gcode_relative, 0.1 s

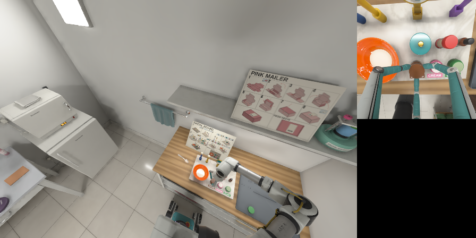R 423 -148 66, 2 1 -100, -58 -81 -2, 39, tips 0 -25 199, 23 13 199, -22 13 199. Base. Camera 55 22 1165, 62 25 -74, 36 -93 0

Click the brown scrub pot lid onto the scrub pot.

G91 G1 X0.0 Y0.0 Z0.0 A0.0 B0.0 C0.0 S24.3
